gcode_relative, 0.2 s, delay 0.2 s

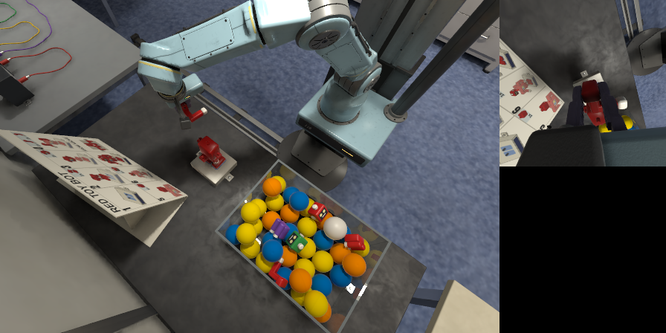R 540 -320 207, -9 -18 -98, -97 24 5, 21. Base. Camera 747 112 763, -32 -26 -91, -64 77 1

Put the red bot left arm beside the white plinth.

G91 G1 X-0.8 Y-13.0 Z-51.1 A-0.6 B-0.9 C-5.4 S0.0
